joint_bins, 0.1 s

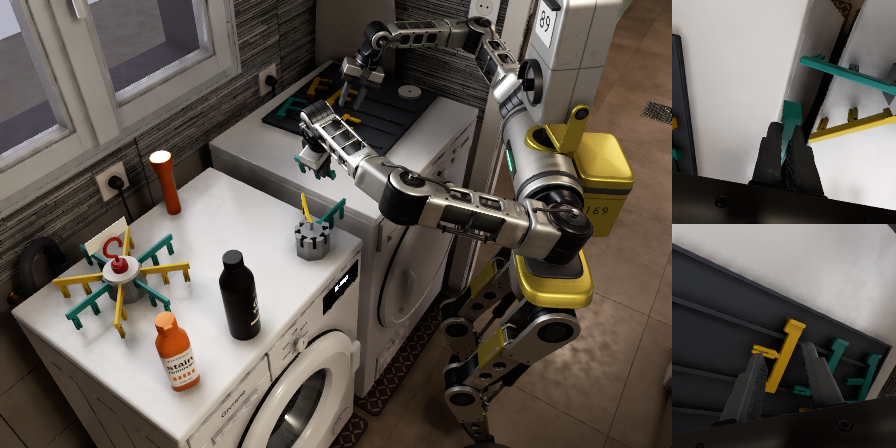R joints 121 73 -113 97 -84 76 -79, 486 -390 1066, 34 8 -94, 92 20 35, 33. L joints 102 3 -95 57 115 -77 25, 525 -77 1065, -1 -35 -94, 46 83 -31, 7. Torso joints 430. Base. Camera 401 1005 1915, 6 -72 -69, -100 -9 0

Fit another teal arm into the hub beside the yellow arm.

123 119 126 112 130 135 144 77 130 130 124 124 120 123 123 0 128 128 128 128
